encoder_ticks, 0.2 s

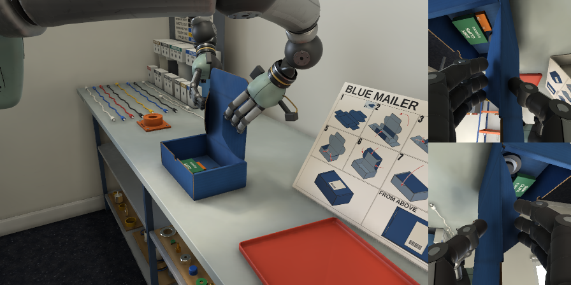R joints 95 30 -106 72 -61 44 -62, 590 -81 982, -24 58 -78, -93 -38 0, 33, tips 0 -24 144, 23 25 146, 0 26 146, -23 30 147. L joints 94 33 -103 75 -62 41 -60, 586 91 984, -22 -60 -77, 94 -33 -1, 23, tips 0 19 142, 23 -22 145, 0 -22 145, -23 -23 145. Torso joints 756. Base. Camera 142 -783 1265, 43 82 -39, 89 -46 0
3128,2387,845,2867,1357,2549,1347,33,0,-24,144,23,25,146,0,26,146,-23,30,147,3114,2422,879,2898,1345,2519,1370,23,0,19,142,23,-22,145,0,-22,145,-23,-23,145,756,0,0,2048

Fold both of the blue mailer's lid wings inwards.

3071,2439,916,2909,1405,2515,1423,6,0,-5,137,23,17,144,0,17,144,-23,18,144,3055,2474,948,2941,1400,2489,1446,18,0,14,141,23,-21,145,0,-20,145,-23,-22,145,756,0,0,2048
